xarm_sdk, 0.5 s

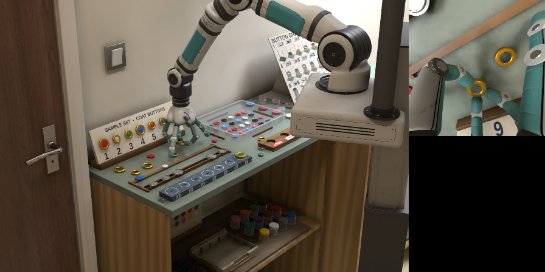R 618 -210 21, 0 0 -100, 95 -31 0, 25, tips 0 -21 132, 105 -34 136, 12 17 132, -12 17 132, -105 -34 136. Base. Camera -89 1738 955, 28 -87 -40, -95 -30 -1
arm.set_servo_cartesian([618.0, -210.3, 20.8, -180.0, 0.2, 72.0])
arm.set_gripper_position(136)
arm.move_thumb(0.0, -20.5, 132.1)
arm.move_index(105.0, -34.0, 136.0)
arm.move_middle(12.1, 16.7, 132.2)
arm.move_ring(-12.2, 16.9, 132.0)
arm.move_little(-105.1, -34.4, 135.5)
base.move(0.0, 0.0, 0.0)

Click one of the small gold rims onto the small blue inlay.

arm.set_servo_cartesian([499.2, -157.3, 46.9, -180.0, -0.1, 73.7])
arm.set_gripper_position(57)
arm.move_thumb(0.0, -17.6, 130.2)
arm.move_index(98.9, -32.3, 140.8)
arm.move_middle(10.3, 14.2, 130.5)
arm.move_ring(-10.6, 15.5, 130.4)
arm.move_little(-94.4, -30.5, 142.6)
base.move(0.1, -0.1, 0.0)
